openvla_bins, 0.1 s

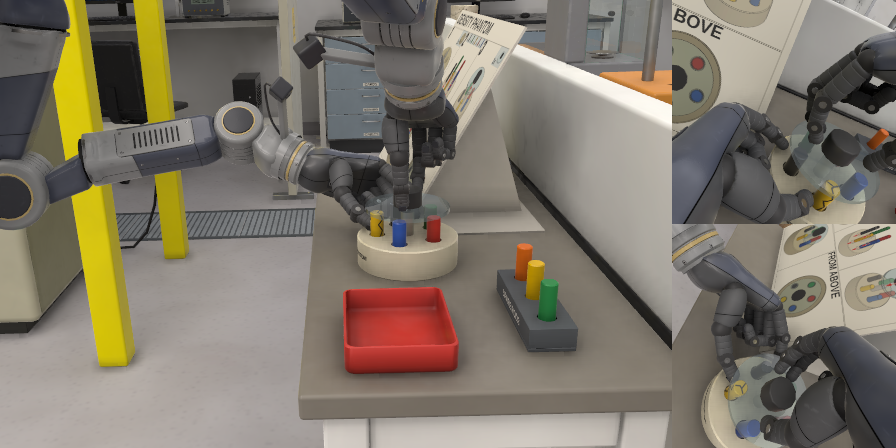R 82 -39 818, 3 94 33, 24 -33 91, 44, tips 15 17 124, 24 76 125, 6 76 125, -10 40 66, -22 39 59. L 66 -8 875, 45 72 -52, -87 23 -43, 31, tips 21 -16 124, 18 -80 126, 6 -44 72, -9 -41 65, -21 -40 58. Base. Camera 332, -3 -94 -34

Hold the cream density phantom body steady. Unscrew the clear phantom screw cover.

128 128 128 128 146 134 116 128 128 128 128 128 128 128 128 128 128 128 128 128 128 128 128 128 128 128 128 128 98 128 128 128 128 128 128 128 128 128 128 128 128 128 128 128 128 128 128
